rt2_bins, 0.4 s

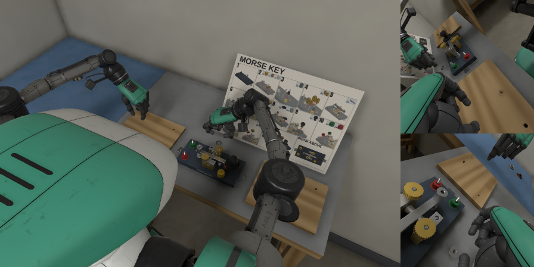R 583 11 44, 0 0 -100, -16 99 0, 19, tips 17 23 106, 17 71 108, 6 43 74, -10 40 66, -21 39 60. L 502 301 93, 0 0 -100, 6 100 0, 15, tips 15 -25 124, 15 -68 126, 6 -43 74, -10 -40 66, -21 -39 59. Base. Camera -45 -220 849, 58 28 -77, 44 -90 1

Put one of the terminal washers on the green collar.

0 128 128 119 128 128 128 204 128 128 128 128 128 128 128 128 128 128 128 128 128 128 128 128 128 128 128 128 128 215 128 128 128 128 128 128 128 128 128 128 128 128 128 128 128 128 128 128
